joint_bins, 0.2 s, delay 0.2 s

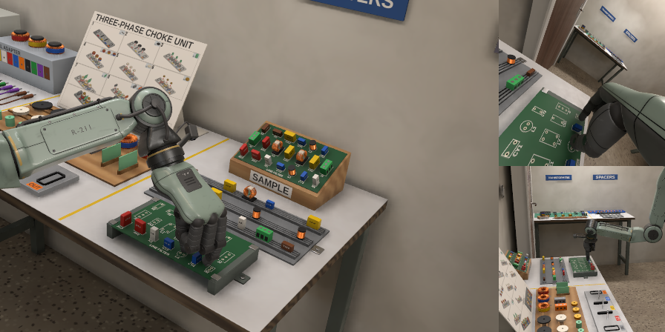R joints -12 3 97 -38 -92 76, 537 -30 53, 1 -4 -100, 38 -92 4, 20, tips 20 28 148, 21 80 149, 8 53 83, -13 49 73. Torso joints 747. Base. Camera 213 -753 628, 44 78 -45, 89 -43 12

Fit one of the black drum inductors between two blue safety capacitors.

135 131 128 141 153 89 39 128 128 128 128 128 128 128 128 129 128 128 129 128 128 128 128
